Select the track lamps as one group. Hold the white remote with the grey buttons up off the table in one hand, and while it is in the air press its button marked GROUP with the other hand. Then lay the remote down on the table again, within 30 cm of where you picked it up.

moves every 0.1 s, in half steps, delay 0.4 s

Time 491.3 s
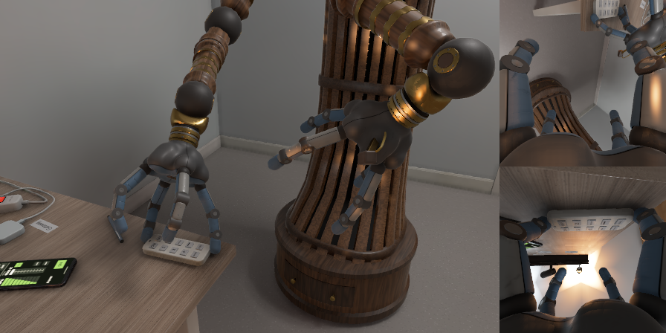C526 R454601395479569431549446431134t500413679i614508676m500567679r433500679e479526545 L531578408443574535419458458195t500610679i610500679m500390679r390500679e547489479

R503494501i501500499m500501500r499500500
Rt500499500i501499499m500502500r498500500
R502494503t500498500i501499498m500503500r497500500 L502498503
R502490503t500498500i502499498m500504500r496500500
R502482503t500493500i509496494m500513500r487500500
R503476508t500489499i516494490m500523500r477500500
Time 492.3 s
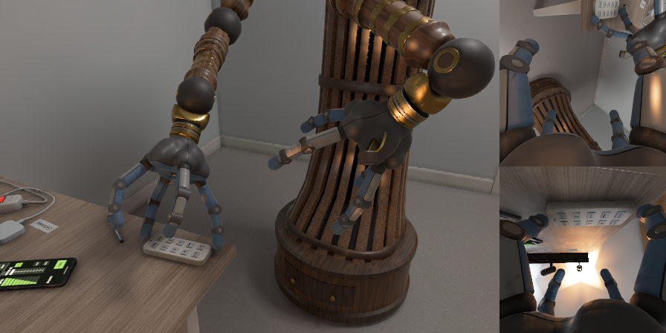C526 R454598395478569431550447431150t500406679i621506671m500575679r425500679e479526545 L531578408443574536419458458195t500610679i610500679m500390679r390500679e547489479

R527454577t500487493i502499499m500515492r485500492
R528456575t500490494r491500494
R521466557t500496497
R514478538
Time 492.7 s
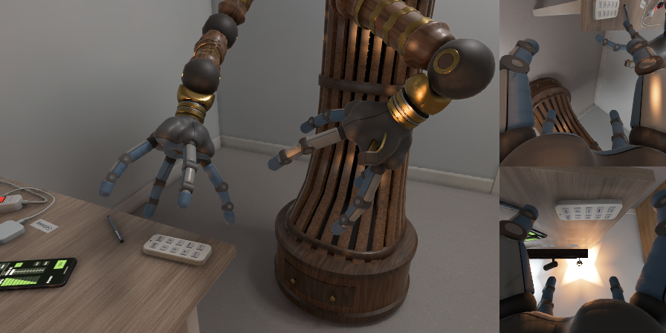C526 R458588406478569431550447431195t500385676i636501663m500614676r386500676e476533560 L531578408443574536419458458195t500610679i610500679m500390679r390500679e547489479

R507490519
hold
hold
hold
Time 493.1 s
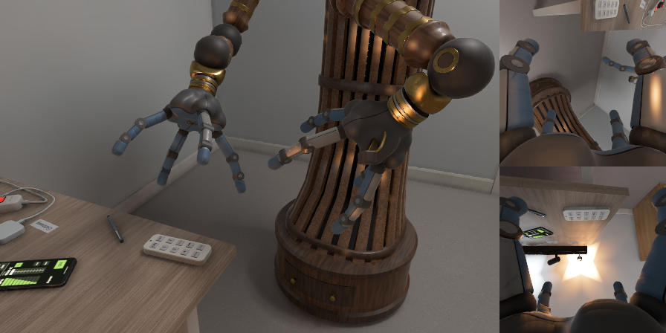C526 R462581418478569431550447432195t500376670i638500662m500623671r377500670e478540571 L531578408443574536419458458195t500610679i610500679m500390679r390500679e547489479

hold
hold
hold
hold
hold
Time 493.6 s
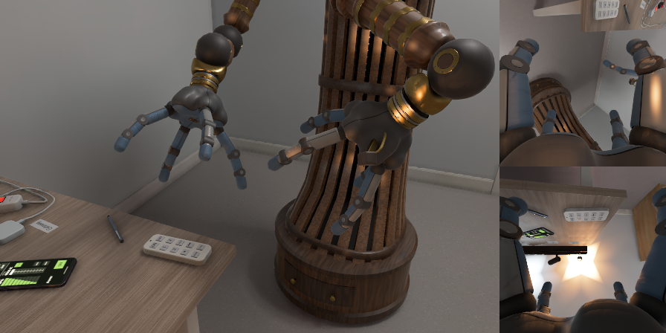C526 R462580420478569431550447431195t500376670i638500662m500623671r377500670e479541573 L531578408443574536419459458195t500610679i610500679m500390679r390500679e547489479

hold
Ri499500500
Ri497500501
Ri496500502
Ri496500502
Ri496500502
Ri495500502
Ri495500503
Ri495500503
Ri495500504
Ri496500503
hold
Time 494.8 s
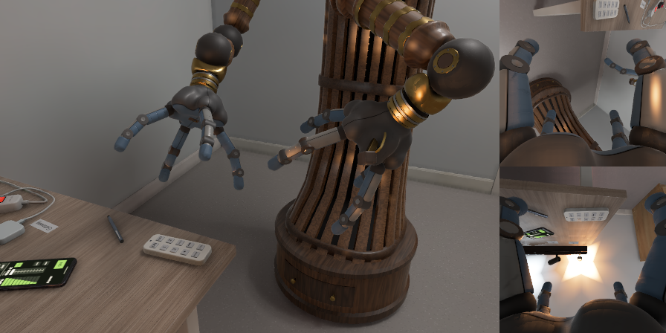C526 R462580420478569431550447431195t500376670i630500666m500623671r377500670e479541573 L531578408443574535419458458195t500610679i610500679m500390679r390500679e547489479

hold
Ri499500501
done
